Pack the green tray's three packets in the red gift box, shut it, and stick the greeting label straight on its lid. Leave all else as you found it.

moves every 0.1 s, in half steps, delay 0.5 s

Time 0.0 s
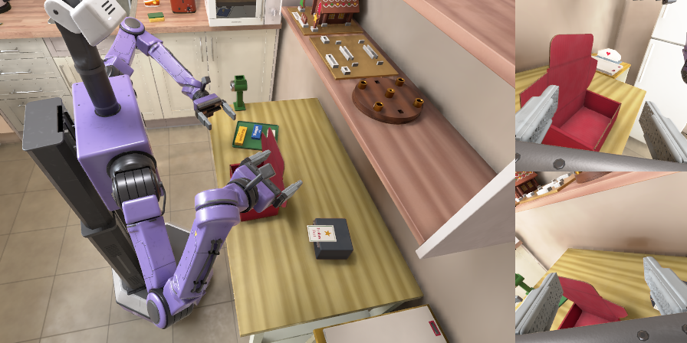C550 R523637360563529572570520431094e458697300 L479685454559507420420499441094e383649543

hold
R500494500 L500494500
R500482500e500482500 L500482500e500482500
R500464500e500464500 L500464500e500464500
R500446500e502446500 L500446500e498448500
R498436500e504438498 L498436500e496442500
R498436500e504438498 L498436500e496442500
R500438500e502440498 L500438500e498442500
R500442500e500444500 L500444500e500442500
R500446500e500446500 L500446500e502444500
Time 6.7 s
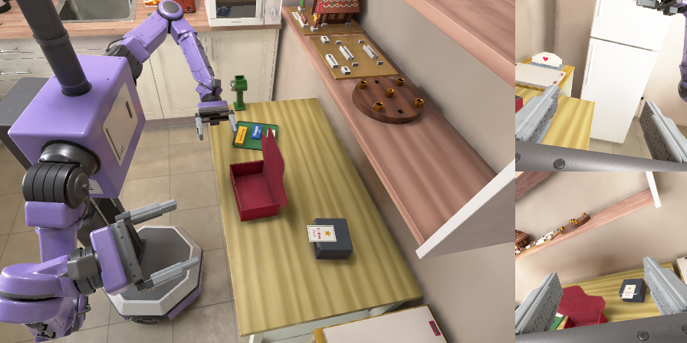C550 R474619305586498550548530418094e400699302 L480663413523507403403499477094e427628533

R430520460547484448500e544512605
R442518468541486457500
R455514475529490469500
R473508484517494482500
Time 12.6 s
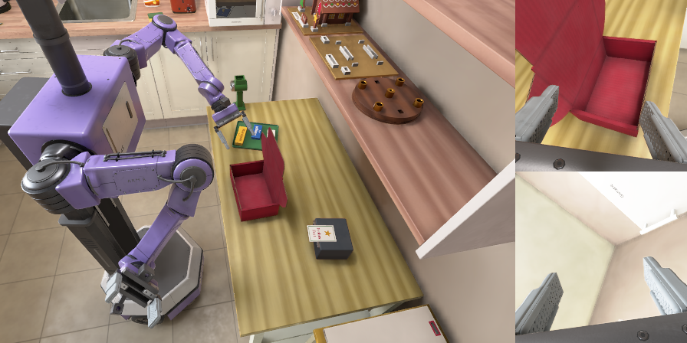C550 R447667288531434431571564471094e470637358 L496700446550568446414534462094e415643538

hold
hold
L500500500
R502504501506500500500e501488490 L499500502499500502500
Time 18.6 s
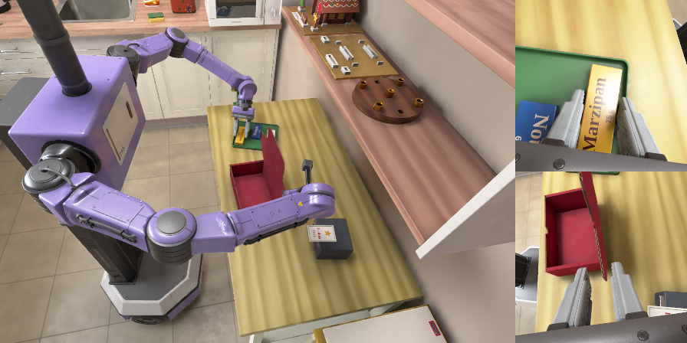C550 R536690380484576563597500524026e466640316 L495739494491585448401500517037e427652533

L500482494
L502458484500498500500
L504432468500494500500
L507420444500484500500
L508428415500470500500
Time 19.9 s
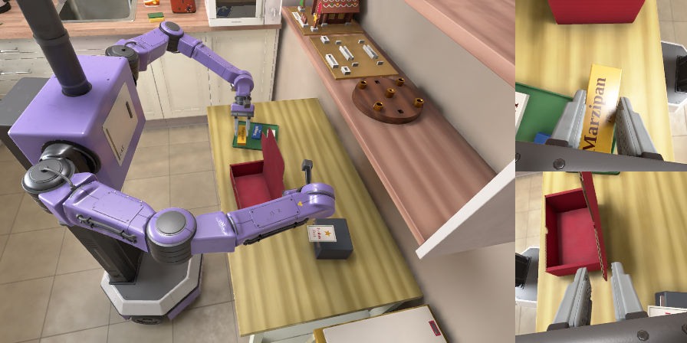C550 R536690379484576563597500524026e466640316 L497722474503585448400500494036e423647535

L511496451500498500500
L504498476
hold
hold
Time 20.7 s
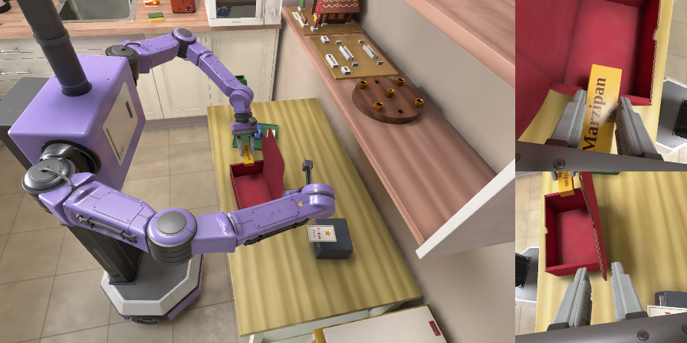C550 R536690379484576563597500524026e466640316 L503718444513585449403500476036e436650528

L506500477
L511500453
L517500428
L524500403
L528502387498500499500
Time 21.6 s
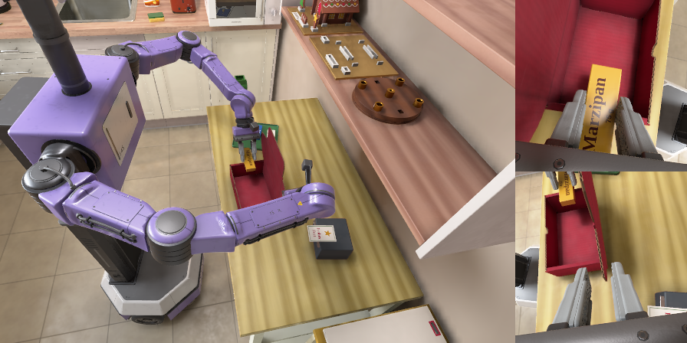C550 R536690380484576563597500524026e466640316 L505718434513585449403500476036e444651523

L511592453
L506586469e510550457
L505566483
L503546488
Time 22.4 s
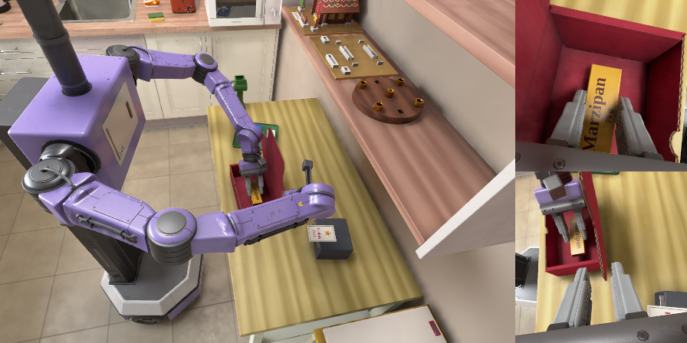C550 R536690379484576563597500524026e466640316 L511736409512585448403500476036e458663502

hold
hold
hold
L499488502
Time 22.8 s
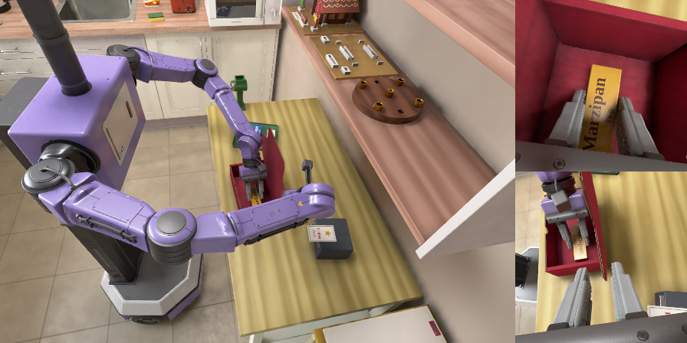C550 R536690379484576563597500524026e466640316 L512739408513585448403500476052e458664500

L498472508
L493444525
L489420547
L483408572
L477408593
L472430613
L468454626
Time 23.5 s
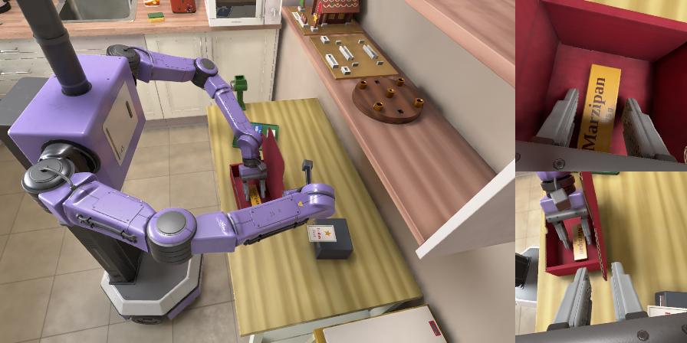C550 R536690379484576563597500524026e466640316 L511737409512585448403500476052e458663502

L465478636
L466492640
L472502644500504500500
L480508644500508500500
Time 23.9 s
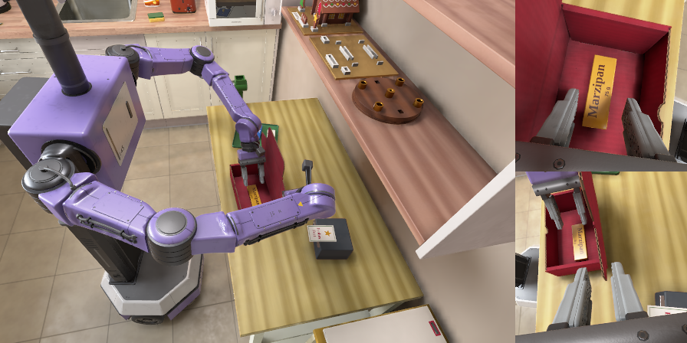C550 R536690379484576563597500524026e466640316 L508721423513585448403500476052e451654515

L492514643500514500500
L507518643499520502500e457496521
L521524638501526502500e481506507
L534528636500530500500
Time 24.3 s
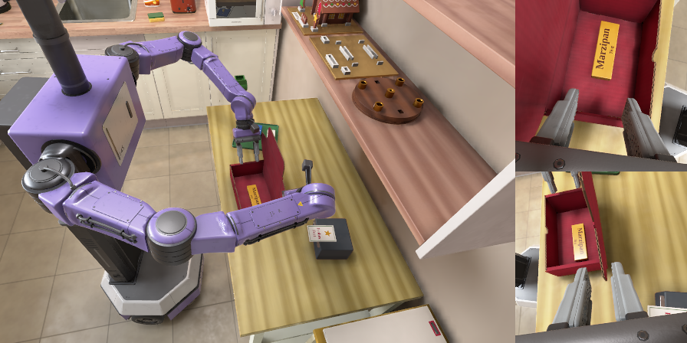C550 R536690379484576563597500524026e466640316 L503718445513584448403500476052e436649528

L541530633500534500500
L543532632500534500500
R500500500 L541530625501534498500
L537528616502530499500
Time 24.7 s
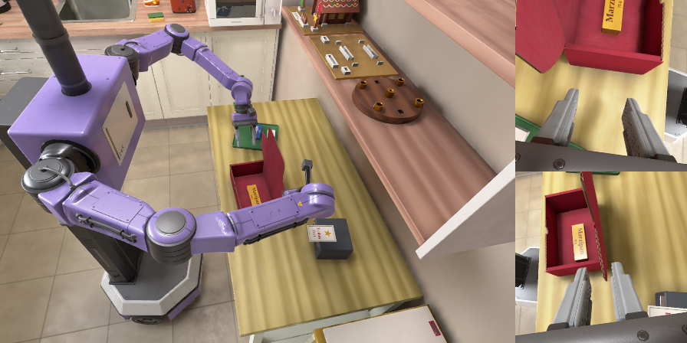C550 R536690379484576563597500524026e466640316 L502720466509584447401500484052e427648533

L529522591502524499500
L522514564502518499500
L511508534
hold
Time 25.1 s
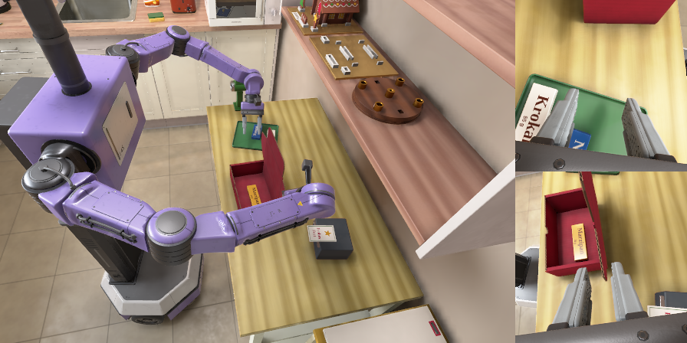C550 R536690380484576563597500524026e466640316 L510726491497584446400499504052e433650530

L501502504
hold
hold
hold
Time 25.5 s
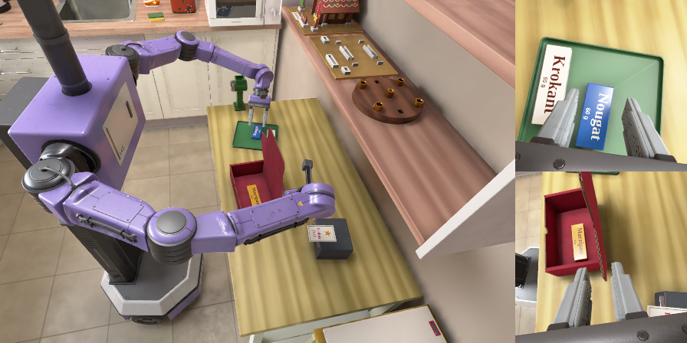C550 R536690380484576563597500524026e466640316 L514729503492584447401500516052e440652525

L499510496
L496522493
L495540488
L495554488500498500497
L497554489
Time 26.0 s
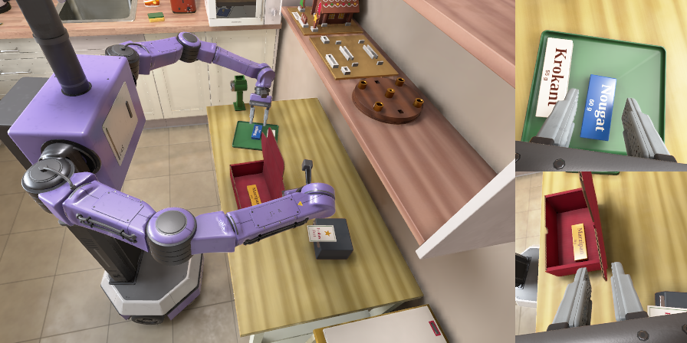C550 R536690380484576563597500524026e466640316 L514729504492585448401500517052e441652525

L498544493500498500497
L499526498
L500512500500500500497
hold
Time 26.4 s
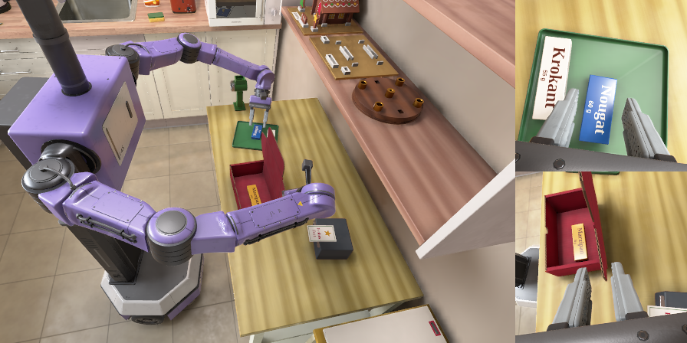C550 R536690380484576563597500524026e466640316 L513733503491585448401500516051e441654524

L500500500500500500497
hold
L500500500500500500497
hold
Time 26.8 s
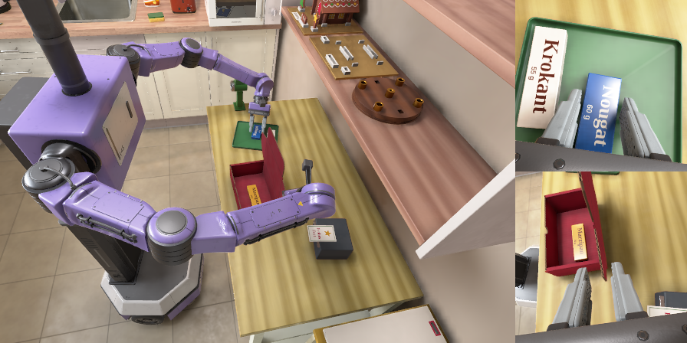C550 R536690380484576563597500524026e466640316 L513740501492585447401500516043e442657522

L500498500500500500497
hold
hold
L499488498
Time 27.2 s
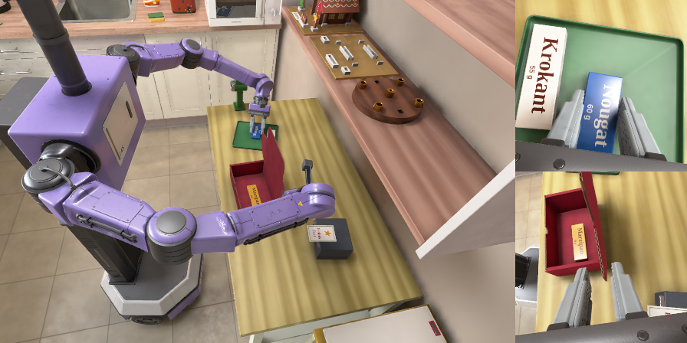C550 R536690380484576563597500524026e466640316 L513740502492585447401500516039e442657522

L498474491500500500497
L494448478500498500500
L488430461500494500500
L477426434500486500500
L466436410500476500500
L457450389500468500500
L453458382499464502500
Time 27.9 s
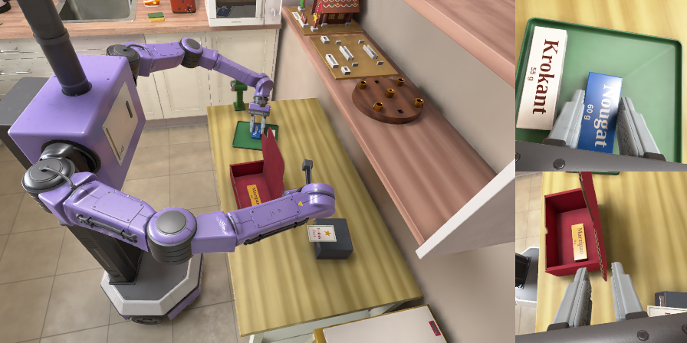C550 R536690380484576563597500524026e466640316 L513737500492585447401500516039e441655524

L454462378499462502500
L457464376498464501500
L466470375498468499500
L476474373498474499500e512508493
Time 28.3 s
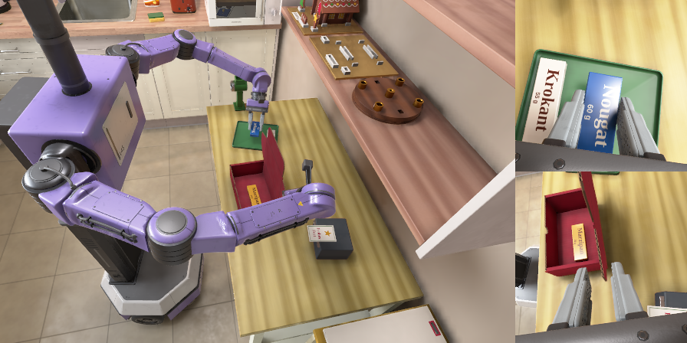C550 R536690380484576563597500524026e466640316 L509727490497585447400500507039e432650531

L494482376
L508488386498490501500
L516494411
L515496438
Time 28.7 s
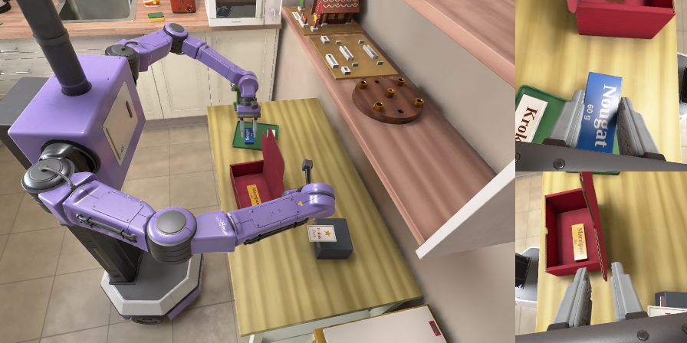C550 R536690380484576563597500524026e466640316 L502720468509585448401500484039e426647534

L507498467500500500500
hold
hold
hold
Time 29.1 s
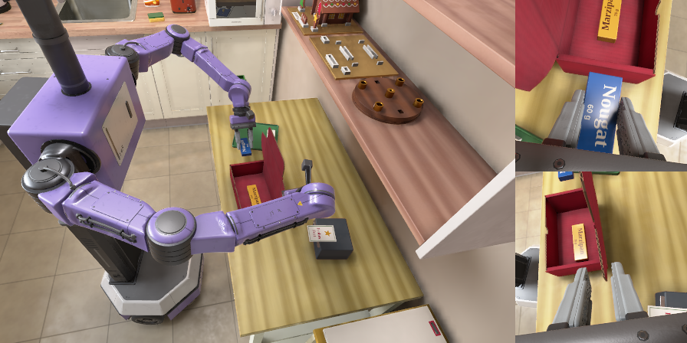C550 R536690379484576563597500524026e466640316 L501718451512585448403500477039e433649530

hold
L504500486
L508500471
L517500438
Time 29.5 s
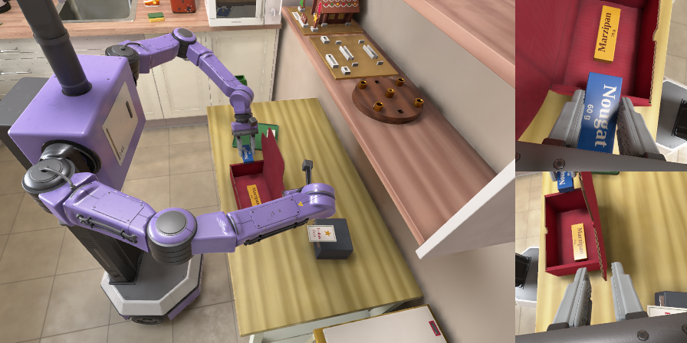C550 R536690379484576563597500524026e466640316 L503718445512585449403500476039e436650528

L524500411
L529500384
L533504370
L530528373
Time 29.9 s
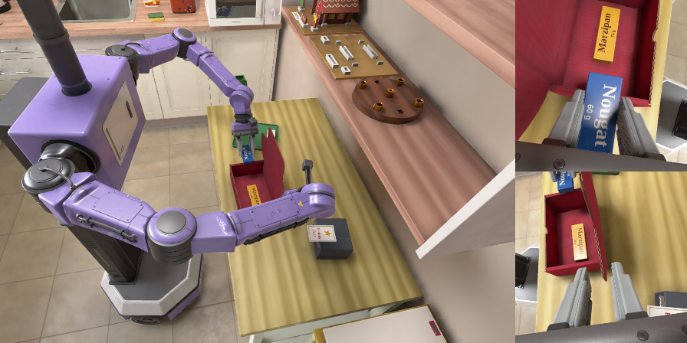C550 R536690380484576563597500524026e466640316 L503718443512585448403500476039e437650527

L526556387
L519580416e541552424
L514588442
L507576467499498498500
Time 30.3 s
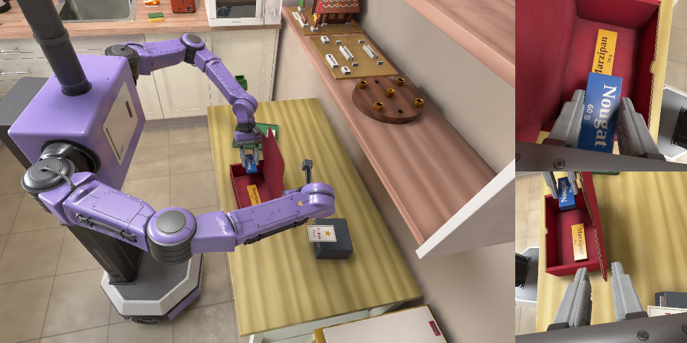C550 R536690380484576563597500524026e466640316 L507718427512585448403499477039e449652518

L505556483
L502532492
L501514498500500500516
hold
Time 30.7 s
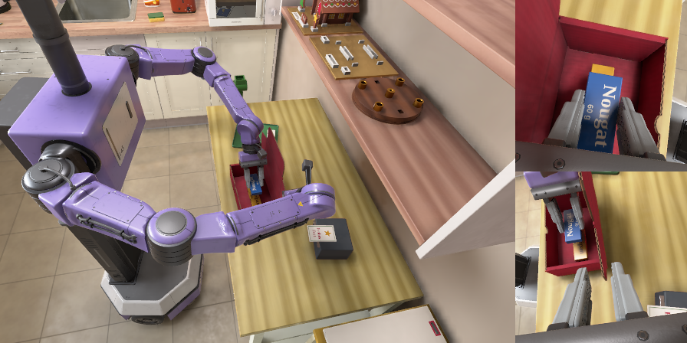C550 R536690379484576563597500524026e466640316 L511729410512585449403499477039e458659504

hold
hold
hold
L500500500
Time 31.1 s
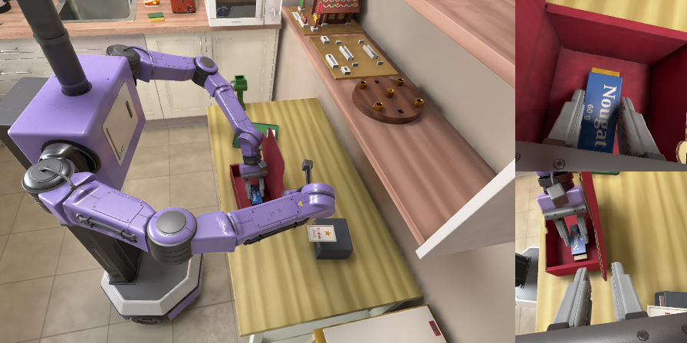C550 R536690380484576563597500524026e466640316 L512736408513585448403500476055e458663501

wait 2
L499488502
L498474508
L495450526
L488432544
L483420572502500499500
L475422593504500501497
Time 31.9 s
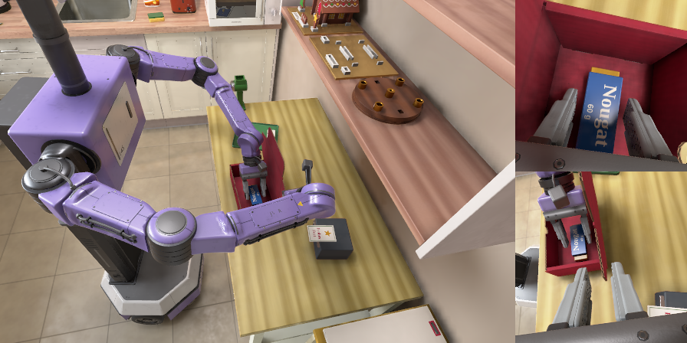C550 R536690379484576563597500524026e466640316 L512736408512585448403500476055e458663501

L472442613510500503500
L468464626515500504497
L466486634521500506500
L467498638525502507500
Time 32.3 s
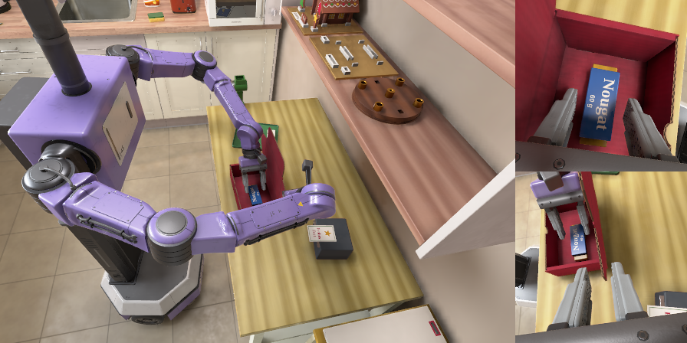C550 R536690379484576563597500524026e466640316 L510727414513585449403500476055e456658508

L476504641525504509500e441476550
L489508640523506506500
L513514636519512505500
L535520630514516504500
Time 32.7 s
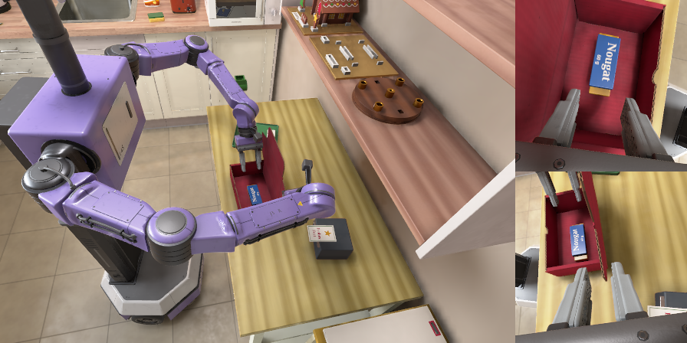C550 R536690380484576563597500524026e466640316 L506719433512588455403501476049e446650521

L561524620510522503500
L576528612506526502500
L586528604502528501500
L587526600500528500500
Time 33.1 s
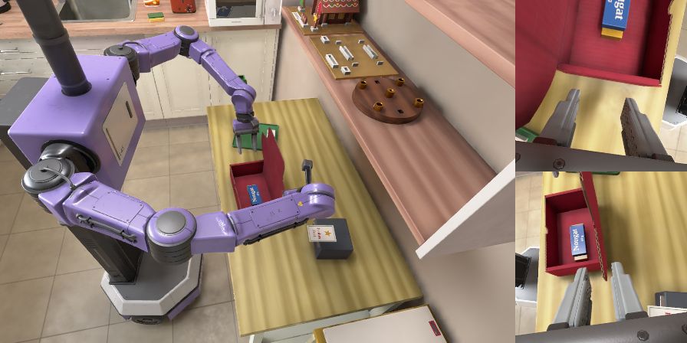C550 R536690380484576563597500524026e466640316 L504720459508594467402501480049e438646528

L583526593500526500500
L575524584501524498500
L559520566502518499500
L541514546502512499500
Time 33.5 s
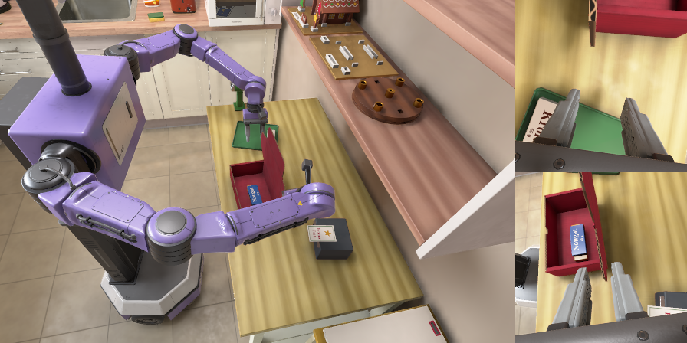C550 R536690380484576563597500524026e466640316 L516724477502595469400500494049e440646526

L522506525
hold
L501500504501502498500
hold
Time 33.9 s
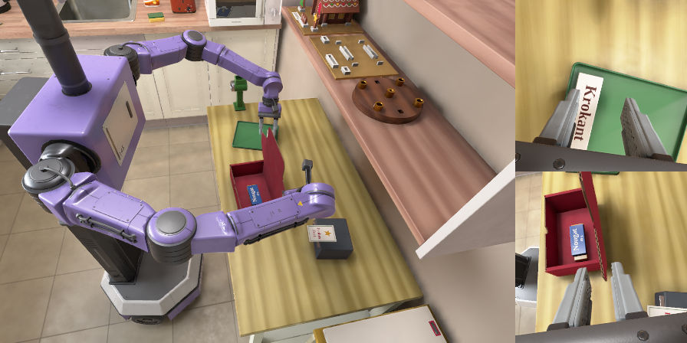C550 R536690380484576563597500524026e466640316 L528728491497595468400500507049e449649518

hold
hold
L500510494
L499522489
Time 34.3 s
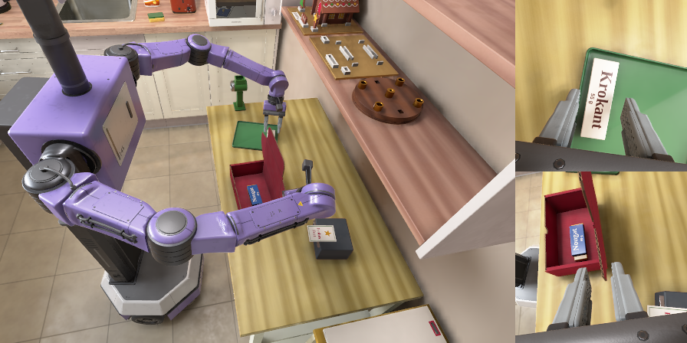C550 R536690379484576563597500524026e466640316 L530729493497595469400500509049e452649516

L498542485
L498554485500498500497
L499554489
L500544494500498500497
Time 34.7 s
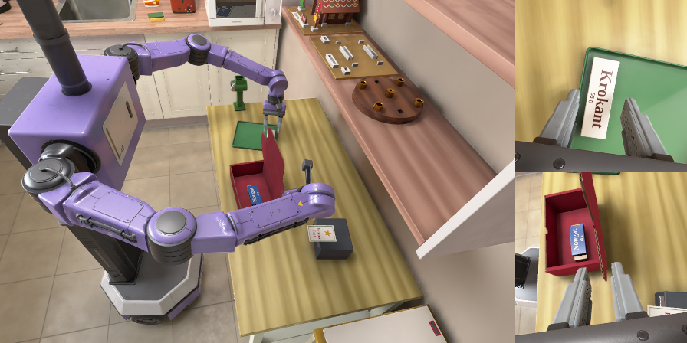C550 R536690380484576563597500524026e466640316 L530729493498595469400500509049e452649516

L500526500500500500500
L498514499500500500497
hold
L500502500500500500497
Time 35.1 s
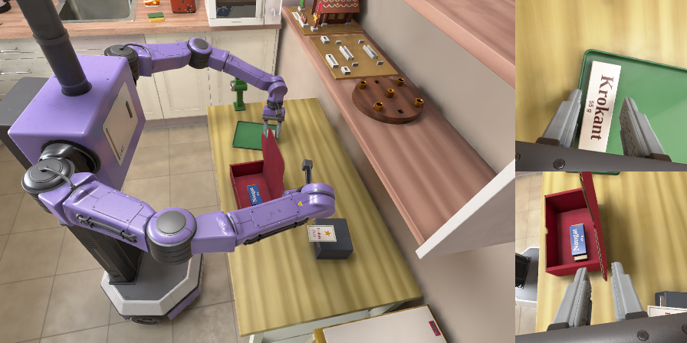C550 R536690380484576563597500524026e466640316 L529737490498595469400500509043e453653514

hold
L500500500500500500497
hold
hold
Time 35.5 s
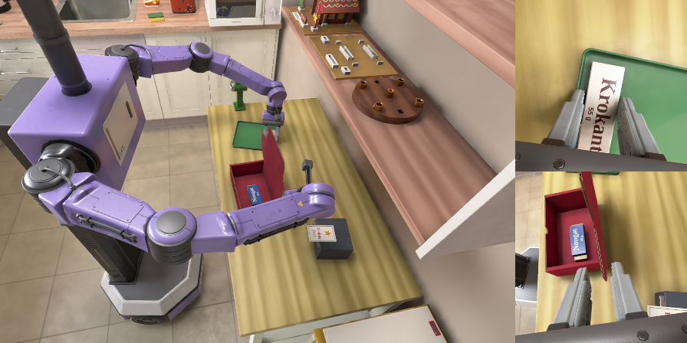C550 R536690379484576563597500524026e466640316 L529740490498595469400500509040e453655512

L500500500500500500497
L498496499
L497484497
L492464490
L485438479500498500500
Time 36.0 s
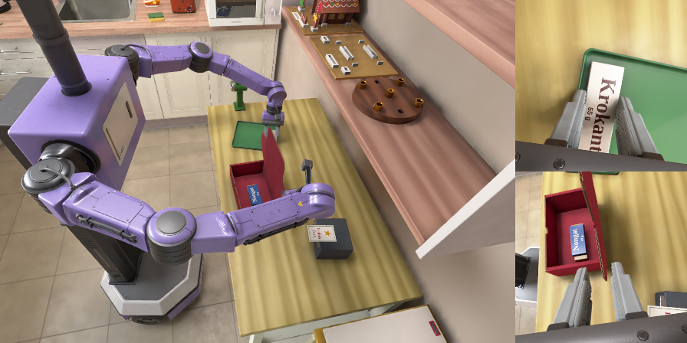C550 R536690380484576563597500524026e466640316 L529740490498595469400501509036e453655513

L465428461499492502500
L441432443499484502500
L421446425499476502500e438476560
L411458416500472500500
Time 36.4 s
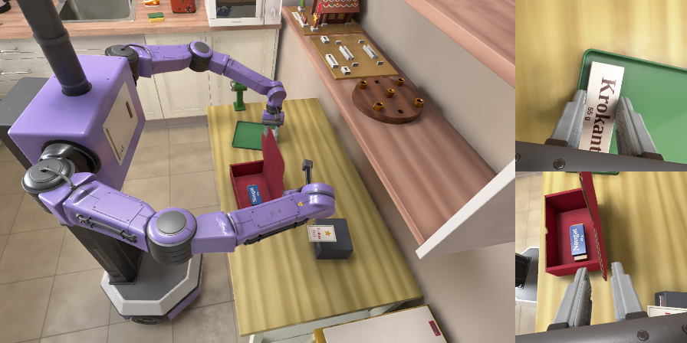C550 R536690380484576563597500524026e466640316 L529738490498595469400501508036e453654514

L406464412500470500500
L406466412500470500500
L413470406499472502500
L429474396498476501500
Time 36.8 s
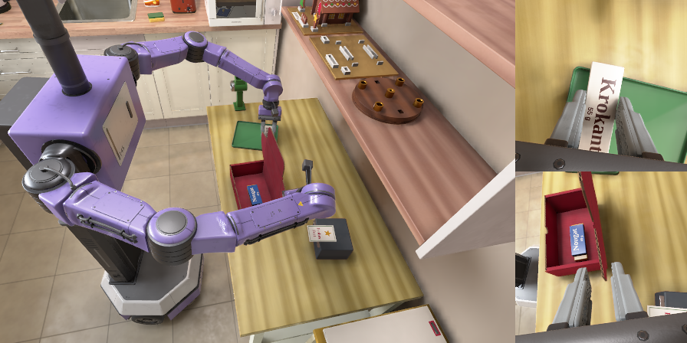C550 R536690379484576563597500524026e466640316 L521727482500595469400500501036e445647522

L456480389498482501500
L487486389
L506492402
L512496426499498502500
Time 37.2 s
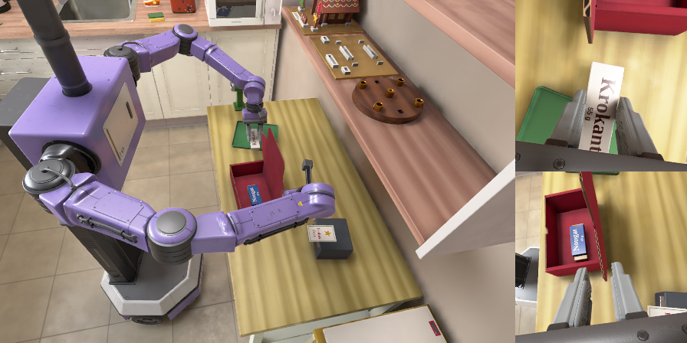C550 R536690380484576563597500524026e466640316 L505721466506595470402501482036e436645529

L510498455
hold
hold
hold
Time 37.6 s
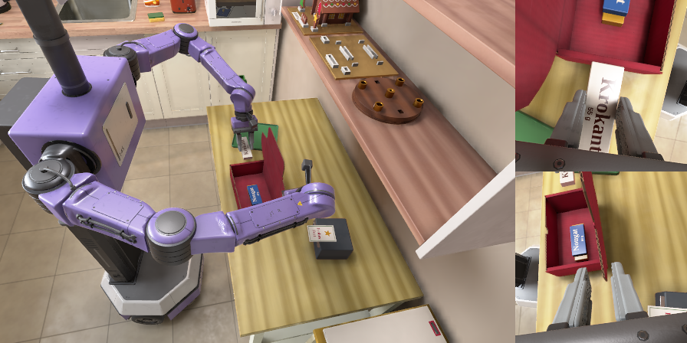C550 R536690380484576563597500524026e466640316 L502719450508595470403500476036e442645525

hold
hold
L502500486e506508493
L505500472
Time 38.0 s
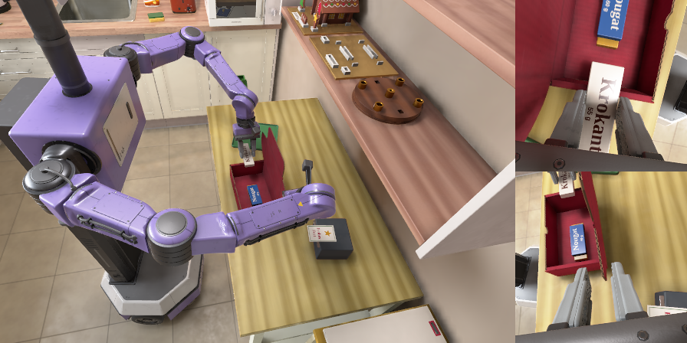C550 R536690379484576563597500524026e466640316 L503718444507595470403500476036e446645522

L513500443
L521500416501500498500
L527500391
L529502377
L530518375
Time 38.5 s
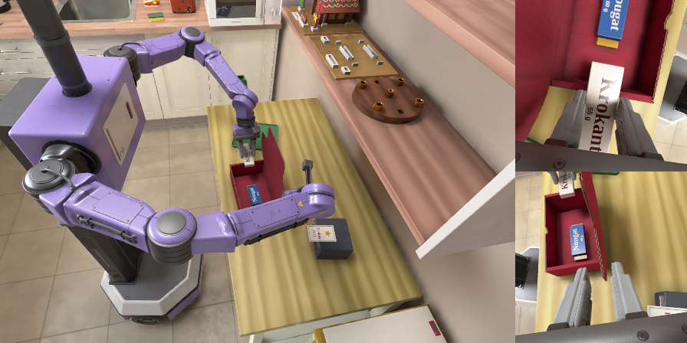C550 R536690380484576563597500524026e466640316 L503718443507595470403499476036e446646521

L527536383
L521556406
L516566432
L509562461e512540456
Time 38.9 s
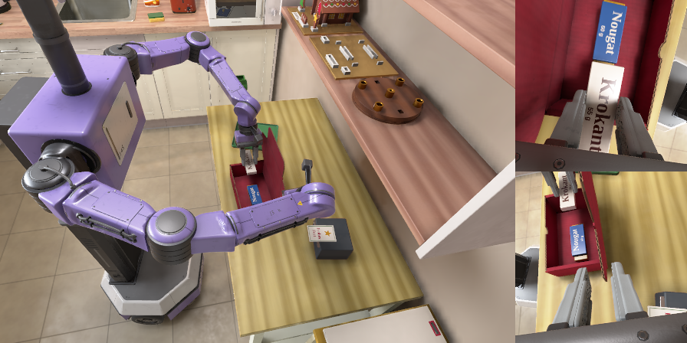C550 R536690380484576563597500524026e466640316 L506719430507595470403500476036e456647511

L505548481e502534476
L502528492
L501514498500500500516
hold
